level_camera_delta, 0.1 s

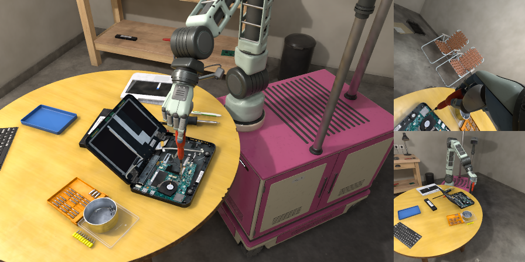R -36 529 603, -7 99 -9, -23 -11 -97, 2, tips 14 33 104, 16 62 108, 3 34 53, -8 32 49, -18 32 45. Camera 1523, 0 66 75, 100 0 0

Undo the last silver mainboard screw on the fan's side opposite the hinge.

R501500499499522500498t501512495i500487498m500500500r500500500l500500500
